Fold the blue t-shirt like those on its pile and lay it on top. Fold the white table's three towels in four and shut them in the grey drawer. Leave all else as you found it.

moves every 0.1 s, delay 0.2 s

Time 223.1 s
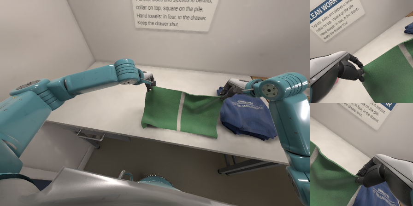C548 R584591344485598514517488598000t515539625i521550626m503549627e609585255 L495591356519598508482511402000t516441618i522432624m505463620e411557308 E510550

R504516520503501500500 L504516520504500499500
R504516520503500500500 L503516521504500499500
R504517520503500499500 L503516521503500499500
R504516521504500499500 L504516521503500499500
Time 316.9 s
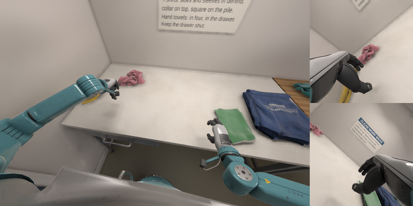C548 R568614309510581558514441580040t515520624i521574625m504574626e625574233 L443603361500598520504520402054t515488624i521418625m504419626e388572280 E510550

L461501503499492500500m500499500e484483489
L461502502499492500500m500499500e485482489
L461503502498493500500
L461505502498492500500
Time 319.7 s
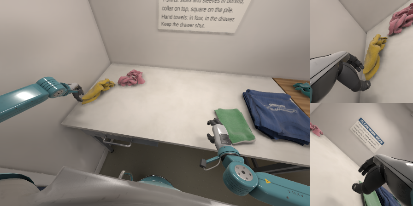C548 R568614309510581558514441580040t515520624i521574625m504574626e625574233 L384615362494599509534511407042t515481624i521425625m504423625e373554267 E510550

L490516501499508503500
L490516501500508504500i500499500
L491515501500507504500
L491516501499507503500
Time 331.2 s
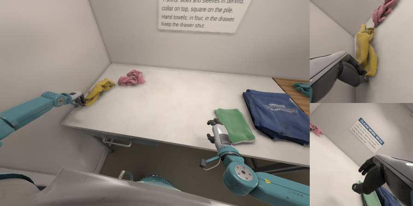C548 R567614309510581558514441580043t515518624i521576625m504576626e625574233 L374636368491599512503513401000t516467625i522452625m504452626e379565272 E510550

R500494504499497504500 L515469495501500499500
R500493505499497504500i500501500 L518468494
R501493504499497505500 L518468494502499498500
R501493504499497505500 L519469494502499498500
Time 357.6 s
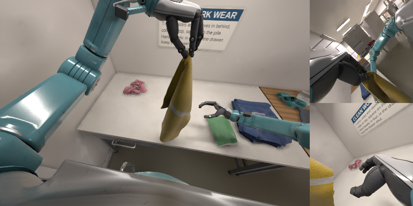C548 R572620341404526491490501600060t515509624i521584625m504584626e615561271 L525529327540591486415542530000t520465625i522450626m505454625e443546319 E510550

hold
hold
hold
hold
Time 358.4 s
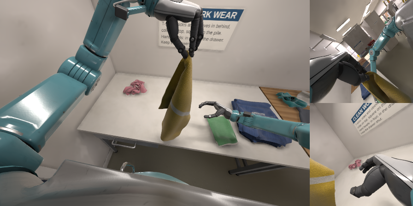C548 R572620341404526491490501600060t515509624i521584625m504584626e615561271 L525529327540591486415542530000t520465625i522450626m505454625e443546319 E510550

hold
hold
hold
hold
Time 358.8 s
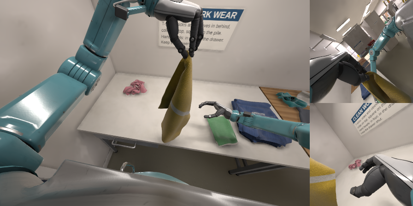C548 R572620341404526491490501600060t515509624i521584625m504584626e615561271 L525529327540591486415542530000t520465625i522450626m505454625e443546319 E510550

hold
hold
hold
hold
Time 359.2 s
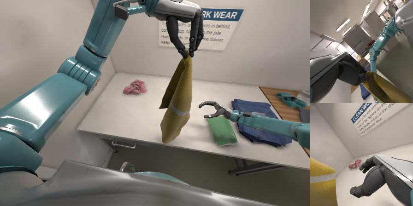C548 R572620341404526491490501600060t515509624i521584625m504584626e615561271 L525529327540591486415542530000t520465625i522450626m505454625e443546319 E510550

hold
hold
hold
hold
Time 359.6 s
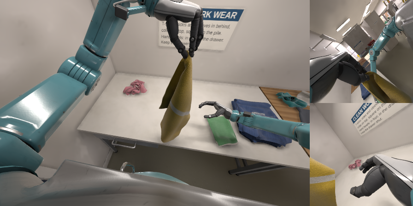C548 R572620341404526491490501600060t515509624i521584625m504584626e615561271 L525529327540591486415542530000t520465625i522450626m505454625e443546319 E510550

hold
hold
hold
hold
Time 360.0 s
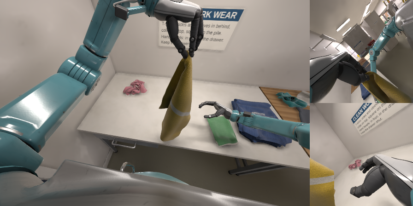C548 R572620341404526491490501600060t515509624i521584625m504584626e615561271 L525529327540591486415542530000t520465625i522450626m505454625e443546319 E510550

hold
hold
hold
hold
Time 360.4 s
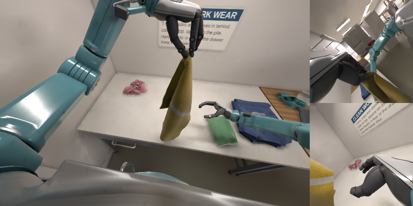C548 R572620341404526491490501600060t515509624i521584625m504584626e615561271 L525529327540591486415542530000t520465625i522450626m505454625e443546319 E510550

hold
hold
hold
hold
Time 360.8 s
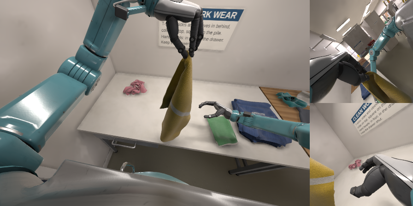C548 R572620341404526491490501600060t515509624i521584625m504584626e615561271 L525529327540591486415542530000t520465625i522450626m505454625e443546319 E510550

hold
hold
hold
hold
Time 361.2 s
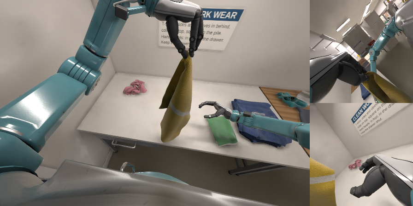C548 R572620341404526491490501600060t515509624i521584625m504584626e615561271 L525529327540591486415542530000t520465625i522450626m505454625e443546319 E510550

hold
hold
hold
hold
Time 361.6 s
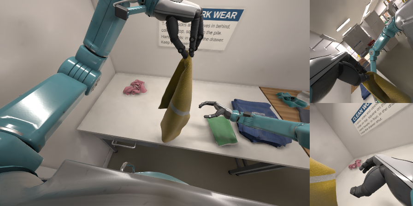C548 R572620341404526491490501600060t515509624i521584625m504584626e615561271 L525529327540591486415542530000t520465625i522450626m505454625e443546319 E510550

hold
hold
hold
hold
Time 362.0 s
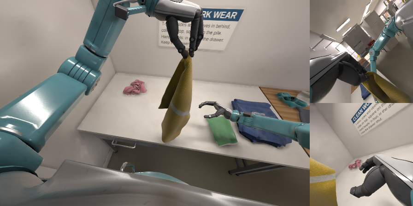C548 R572620341404526491490501600060t515509624i521584625m504584626e615561271 L525529327540591486415542530000t520465625i522450626m505454625e443546319 E510550

hold
hold
hold
hold
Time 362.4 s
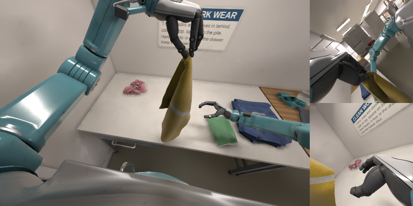C548 R572620341404526491490501600060t515509624i521584625m504584626e615561271 L525529327540591486415542530000t520465625i522450626m505454625e443546319 E510550

hold
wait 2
R498501500t500505500i500496500m500496500 L500500501500502500500
R496503499500499501500i500497500m500498500 L500500501500505500500
R494505498500498502500t501517499i500490499m500494499 L500500500500507500500
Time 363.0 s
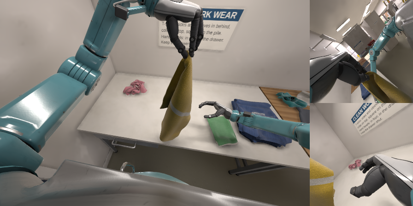C548 R572620341404526491490501600060t515509624i521584625m504584626e615561271 L525529327540591486415542530000t520465625i522450626m505454625e443546319 E510550

R492505497500498502500t500501500i500499500m500499500 L500499500499509500500
R491506497500498502500t501511499i500492499m500494499 L500500500500509500500
R491506497500498501500t500494500i500502500m500500501 L500500500500509500500e506491501
R491506497500497501500t500496500m501500500 L501500500500510500500
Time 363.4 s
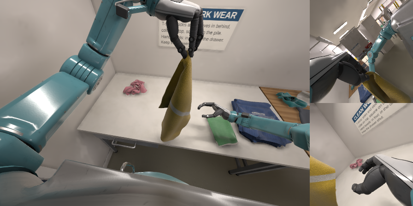C548 R569621341404524488488500599043t516520624i521577625m504580625e614563272 L525529327538591482418542538000t520465625i522450626m505454624e446544320 E510550

R491506497499497502500m500502500 L500500501500510500500e506487501
R492507497499498502500 L501500501500509500500
R492506497500498502500 L500500501500509500500e507488500
R492506497500498501500 L501500500500509500500
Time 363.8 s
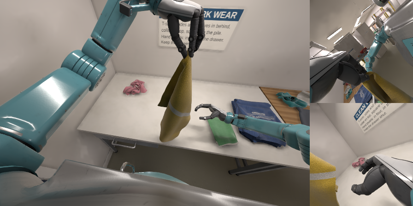C548 R566624339404522485484501599048t515516624i521578625m504579625e611566273 L525529327536590477424543549000t520465625i522450626m505455624e449540320 E510550

R491506497500498501500 L501499501500509500500e509487499
R491506497500497502500 L500500501500510500500
R492506498 L500500500500509500500
R493505498500498501500 L500500500500507500500e508489499
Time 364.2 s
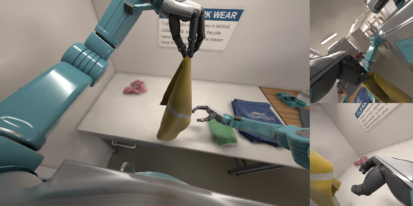C548 R562626338404520482481500598049t515515624i521579625m504579625e608569274 L525529328532590472431543559000t520465625i522450626m505455624e452536320 E510550

R496504498500499501500 L500500500500505500500
R497502499 L500499500501503500500
hold
hold
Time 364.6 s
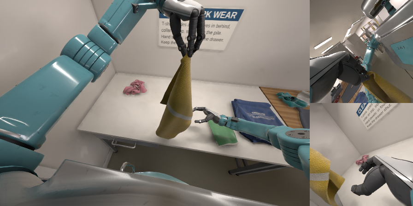C548 R559628337404518479479500598049t515515624i521579625m504579625e605572275 L525529328529590469438543566000t521465625i522450626m505455624e456532319 E510550

hold
hold
hold
hold
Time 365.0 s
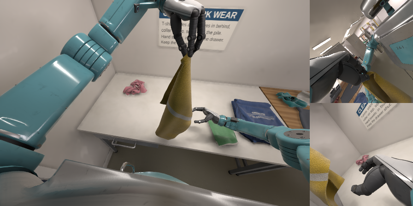C548 R559628337404518479479500598049t515515624i521579625m504579625e605572275 L525529328529591469439542567000t521465625i522450626m505455624e456531319 E510550

hold
hold
hold
hold
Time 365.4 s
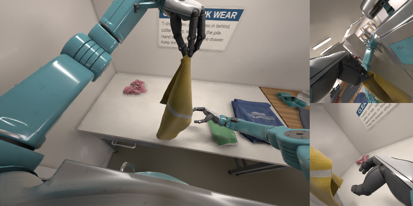C548 R559628337404518479479500598049t515515624i521579625m504579625e605572275 L525529328529591469439542567000t521465625i522450626m505455624e456531319 E510550

hold
hold
hold
hold
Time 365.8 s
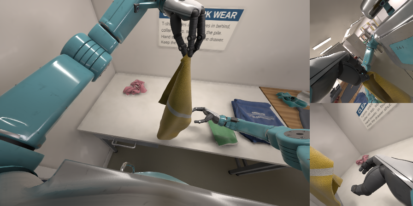C548 R559628337404518479479500598049t515515624i521579625m504579625e605572275 L525529328529591469439542567000t521465625i522450626m505455624e456531319 E510550

hold
hold
hold
hold
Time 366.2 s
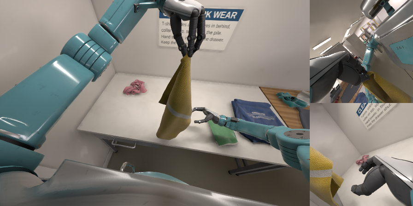C548 R559628337404518479479500598049t515515624i521579625m504579625e605572275 L525529328529591469439542567000t521465625i522450626m505455624e456531319 E510550

hold
hold
hold
hold
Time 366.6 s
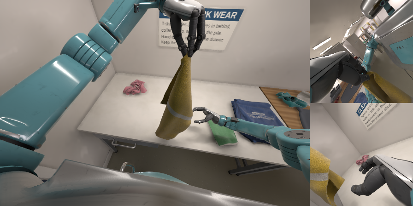C548 R559628337404518479479500598049t515515624i521579625m504579625e605572275 L525529328529591469439542567000t521465625i522450626m505455624e456531319 E510550

hold
hold
hold
hold
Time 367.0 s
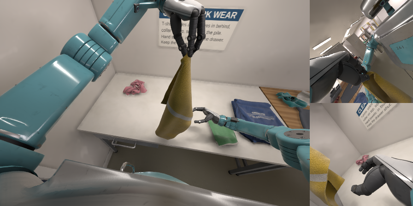C548 R559628337404518479479500598049t515515624i521579625m504579625e605572275 L525529328529591469439542567000t521465625i522450626m505455624e456531319 E510550

hold
hold
hold
hold
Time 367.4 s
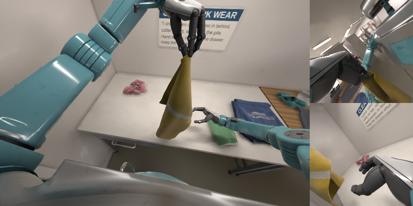C548 R559628337404518479479500598049t515515624i521579625m504579625e605572275 L525529328529591469439542567000t521465625i522450626m505455624e456531319 E510550

hold
hold
hold
hold
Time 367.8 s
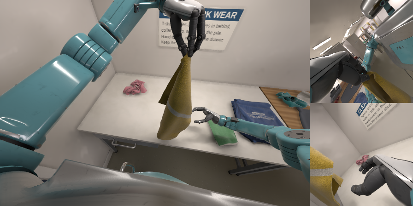C548 R559628337404518479479500598049t515515624i521579625m504579625e605572275 L525529328529591469439542567000t521465625i522450626m505455624e456531319 E510550

hold
hold
hold
hold
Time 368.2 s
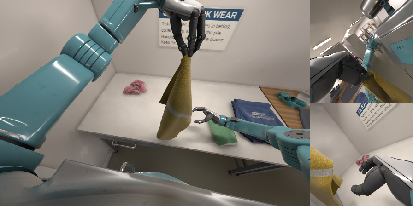C548 R559628337404518479479500598049t515515624i521579625m504579625e605572275 L525529328529591469439542567000t521465625i522450626m505455624e456531319 E510550

hold
hold
hold
hold
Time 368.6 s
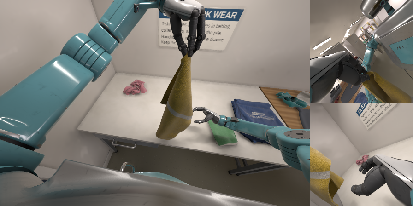C548 R559628337404518479479500598049t515515624i521579625m504579625e605572275 L525529328529591469439542567000t521465625i522450626m505455624e456531319 E510550

hold
hold
hold
R499500498500501501500t500502500i500499500m500498500
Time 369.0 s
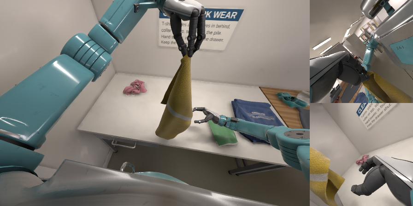C548 R559628337404518479479500598049t515515624i521579625m504579625e605572275 L525529328529591469439542567000t521465625i522450626m505455624e456531319 E510550

R497500496t500504500i500498500m500499500
R494501494499503502500t500501500m500498500
R493501493499505503500t500504500i500498500
R492501491500505503500t500499500i500500501
